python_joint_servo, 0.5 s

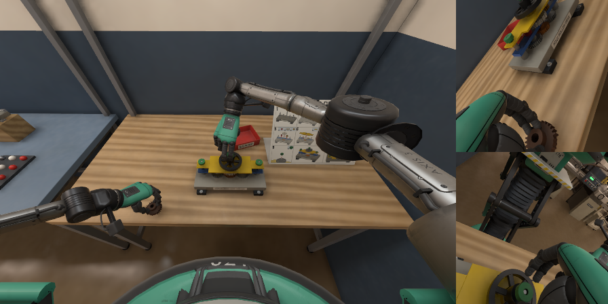R joints 83 6 -93 47 119 -101 -120, 463 -9 184, -1 1 -100, -95 30 2, 35, tips 15 21 124, 24 72 125, 6 71 125, -10 40 66, -22 39 59. L joints 87 92 -130 127 45 -20 20, 311 277 63, 0 0 -100, -81 59 0, 20, tips 15 -28 124, 24 -63 125, 6 -63 126, -10 -43 56, -22 -41 51. Torso joints 369. Base. Head 0 47. Camera 90 0 605, 66 0 -75, 0 -100 0
right.servo_j([1.448, 0.106, -1.629, 0.825, 2.084, -1.756, -2.101])
right.gripper.move(0.035)
right.move_thumb(0.015, 0.021, 0.124)
right.move_index(0.024, 0.072, 0.125)
right.move_middle(0.006, 0.071, 0.125)
right.move_ring(-0.010, 0.040, 0.066)
right.move_little(-0.022, 0.039, 0.059)
left.servo_j([1.524, 1.610, -2.271, 2.214, 0.792, -0.348, 0.348])
left.gripper.move(0.020)
left.move_thumb(0.015, -0.028, 0.124)
left.move_index(0.024, -0.063, 0.125)
left.move_middle(0.006, -0.063, 0.126)
left.move_ring(-0.010, -0.043, 0.056)
left.move_little(-0.022, -0.041, 0.051)
torso.move(0.369)
base.move(0.000, 0.000, 0.000)
head.move(0.001, 0.821)

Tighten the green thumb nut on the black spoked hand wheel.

right.servo_j([1.440, -0.026, -1.667, 0.668, 1.985, -1.874, -2.371])
right.gripper.move(0.036)
right.move_thumb(0.015, 0.022, 0.124)
right.move_index(0.024, 0.073, 0.125)
right.move_little(-0.021, 0.039, 0.059)
left.servo_j([1.524, 1.611, -2.270, 2.213, 0.794, -0.347, 0.345])
left.gripper.move(0.005)
left.move_thumb(0.015, -0.041, 0.120)
left.move_index(0.023, -0.056, 0.123)
left.move_middle(0.006, -0.057, 0.124)
head.move(0.001, 0.819)
